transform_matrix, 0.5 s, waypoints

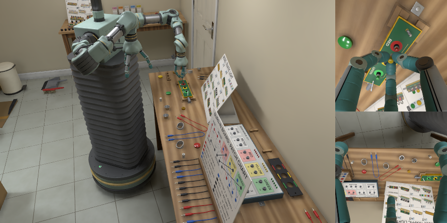R 371 -258 401, 0 0 -100, 0 100 0, 142, tips 0 -82 147, 71 41 147, -71 41 147. L 442 261 101, 0 0 -100, 2 100 0, 5, tips 0 10 146, 10 -6 146, -9 -5 146. Base. Camera 1000 -1351 1016, -31 75 -58, 93 36 -4
right matrix: -1.000 0.000 -0.002 0.371 0.000 1.000 0.001 -0.258 0.002 0.001 -1.000 0.401; gripper: 0.142; thumb: 0.000 -0.082 0.147; index: 0.071 0.041 0.147; middle: -0.071 0.041 0.147
left matrix: -1.000 0.024 -0.001 0.442 0.024 1.000 0.000 0.261 0.001 0.000 -1.000 0.101; gripper: 0.005; thumb: 0.000 0.010 0.146; index: 0.010 -0.006 0.146; middle: -0.009 -0.005 0.146
base: 0.000 0.000 0.000

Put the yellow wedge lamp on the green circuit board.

right matrix: -1.000 0.000 -0.002 0.371 0.000 1.000 0.000 -0.259 0.002 0.000 -1.000 0.401
left matrix: -1.000 0.015 -0.002 0.483 0.015 1.000 0.000 0.220 0.002 0.000 -1.000 0.087; gripper: 0.000; thumb: 0.000 0.005 0.144; index: 0.003 -0.001 0.143; middle: -0.003 -0.002 0.143
